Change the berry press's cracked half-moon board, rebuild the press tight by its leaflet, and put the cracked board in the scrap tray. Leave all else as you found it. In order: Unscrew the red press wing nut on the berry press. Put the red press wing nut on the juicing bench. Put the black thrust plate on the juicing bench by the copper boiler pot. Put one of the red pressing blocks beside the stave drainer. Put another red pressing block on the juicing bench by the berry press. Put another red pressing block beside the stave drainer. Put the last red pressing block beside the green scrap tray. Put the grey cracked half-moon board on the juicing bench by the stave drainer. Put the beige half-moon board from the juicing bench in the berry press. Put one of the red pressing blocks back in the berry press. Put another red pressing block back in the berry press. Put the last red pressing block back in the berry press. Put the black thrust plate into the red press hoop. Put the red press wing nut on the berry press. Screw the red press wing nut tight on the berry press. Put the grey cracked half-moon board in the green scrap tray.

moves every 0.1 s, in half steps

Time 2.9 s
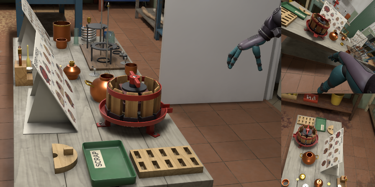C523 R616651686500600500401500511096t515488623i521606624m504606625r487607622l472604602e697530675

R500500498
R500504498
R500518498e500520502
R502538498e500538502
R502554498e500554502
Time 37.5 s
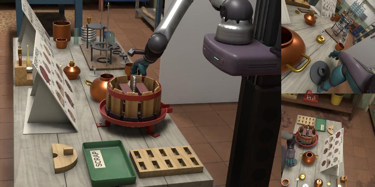C523 R514687725500600501459499591096t517492624i525606620m504619622r487617618l470608599e568575750

Ri502481504m500498503
Ri500481502r500498501
Ri498482500l500500501
Ri498482499
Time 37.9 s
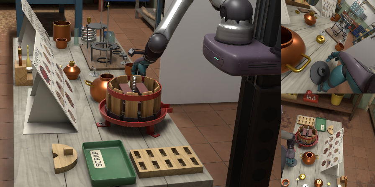C523 R514687725500600501459499591091t517494624i525581622m504619624r487614619l470609599e568575750

Ri498482497
Ri498483496
Ri498483494
Ri498484493
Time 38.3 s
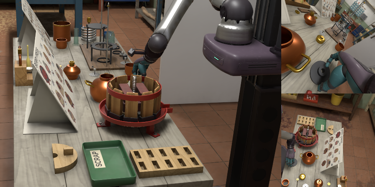C523 R514687725500600501459499591080t517493624i522558617m504619624r487614619l471606601e568575750

R500494494i498485492
R496472472i498486491
R491444443501502498500i498487490
R488422419i498488489e458460471
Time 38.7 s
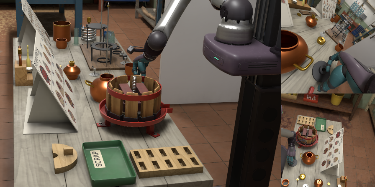C523 R513682719500600501459499591071t517493624i520540605m504619624r487614619l471606601e566573749

R485410406501502496500i499489488e453458468
R483408399i500492490e448460462
R484408396501502496500i500496492e443462459
R483410393i500499494e439464451
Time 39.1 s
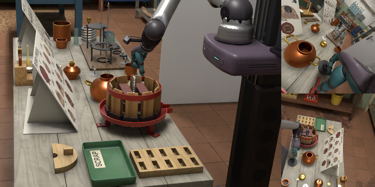C523 R510666702502600501460499592066t517493624i519530592m504619624r487614619l471606601e557566743

R484414391499502496500i500500495e438468449
R483418387i500500495e434472441
R483422385499502496500i500501495e429478436
R482430380i500501495e425484428
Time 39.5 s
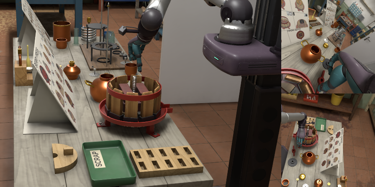C523 R507653683504600501462500592066t517493624i519531585m504619624r487614619l471606601e546561733

R481436378i500501495e424470409
R480448374499502498500i500501495e427462393
R479460369499502496500i500501496e429454378
R479480369e433466372
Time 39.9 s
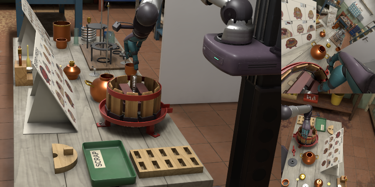C523 R503644662506600501463501593067t517493624i519532579m504619624r487614619l471607601e534555716

R481496372499502498500e434492377
R484514389501502498500e438518397
R486522411
R493520446
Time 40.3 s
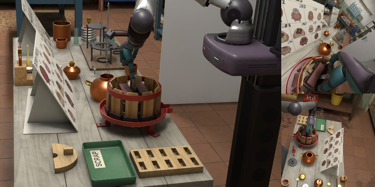C523 R500646643507600502464501593067t517493624i519532578m504619624r487614619l471607601e523556697

hold
R502502494498500499500
hold
hold
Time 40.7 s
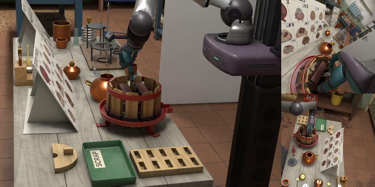C523 R500647641507600501464502593067t517493624i519532578m504619624r487614619l471607601e521557694

hold
hold
R501498502
hold
hold
R501498502
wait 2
R502522501
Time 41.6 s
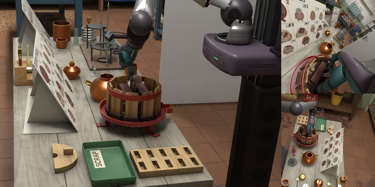C523 R500647642507600501464502593067t517493624i519532578m504619624r487614619l471607601e521557695

R502548501
R502570501
R502576501
R502568501e480548490
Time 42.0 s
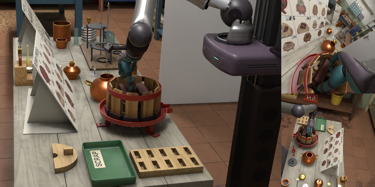C523 R500658642508600501464502593067t517493624i519532578m504619624r487614619l471607601e518563693

R502556501
R502534501
R501516502
hold
